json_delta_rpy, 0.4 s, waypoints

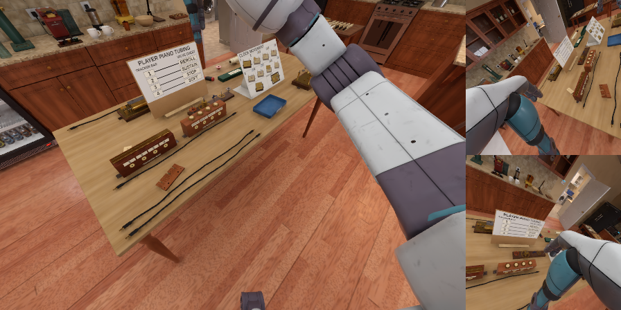R 803 9 1340, 0 0 -100, 100 0 0, 119, tips 21 -14 152, 30 130 154, 6 130 155. L 399 613 1372, 0 0 -100, -100 0 0, 119, tips 21 14 152, 30 -130 154, 6 -130 154. Base. Head -8 50. Camera 152 -11 1502, 64 -9 -77, -14 -99 0

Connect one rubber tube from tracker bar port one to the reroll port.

{"right": {"position": {"x": 0.0, "y": 0.1, "z": 0.2}, "rotation": {"roll": 0.0, "pitch": -0.1, "yaw": 0.0}}, "left": {"position": {"x": 0.0, "y": 0.1, "z": 0.2}, "rotation": {"roll": 0.1, "pitch": 0.1, "yaw": 0.0}}, "base": {"forward": 28.4, "left": -65.3, "turn_left": 6.0}}
